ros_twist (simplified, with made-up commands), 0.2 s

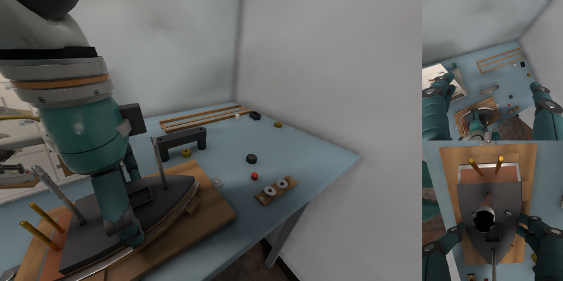R 337 85 48, 2 0 -100, 92 39 2, 84, tips 0 -53 145, 12 50 147, -12 47 147. L 536 63 403, 48 -16 -86, -4 -99 16, 126, tips 0 75 145, 12 -74 147, -12 -74 147. Base. Head -8 32. Camera 197 -12 227, 84 -12 -53, -14 -99 0

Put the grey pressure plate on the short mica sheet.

right_twist: {linear: {x: 0.000, y: 0.001, z: 0.016}, angular: {x: 0.00, y: 0.00, z: 0.00}}
right_gripper: {position: 0.070}
right_thumb: {thumb_x: 0.000, thumb_y: 0.000, thumb_z: 0.000}
right_index: {index_x: 0.000, index_y: 0.000, index_z: 0.000}
right_middle: {middle_x: 0.000, middle_y: 0.000, middle_z: 0.000}
left_twist: {linear: {x: 0.000, y: 0.000, z: 0.000}, angular: {x: 0.00, y: 0.00, z: 0.00}}
left_gripper: {position: 0.126}
left_thumb: {thumb_x: 0.000, thumb_y: 0.000, thumb_z: 0.000}
left_index: {index_x: 0.000, index_y: 0.000, index_z: 0.000}
left_middle: {middle_x: 0.000, middle_y: 0.000, middle_z: 0.000}
cmd_vel: {linear: {x: 0.000, y: 0.000}, angular: {z: 0.00}}
head: {pan: 0.00, tilt: 0.00}
